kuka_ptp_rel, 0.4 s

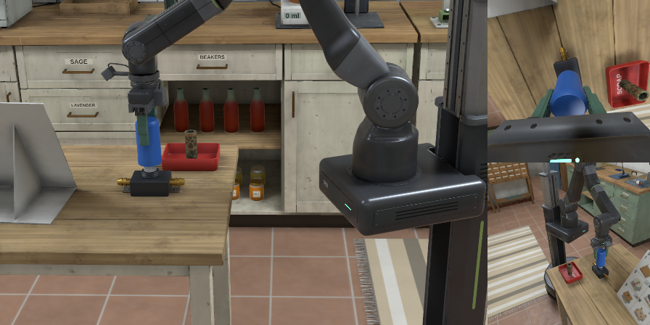R joints 18 43 79 1 58 -170, 561 -212 141, 0 0 -100, -47 -88 0, 53. Torso joints 471. Camera 853 1530 798, -26 -88 -38, -96 29 -2

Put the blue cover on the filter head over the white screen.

PTP_REL {A1 -0.03, A2 0.91, A3 0.39, A4 0.01, A5 -1.30, A6 0.00}
GRIP(43.5)
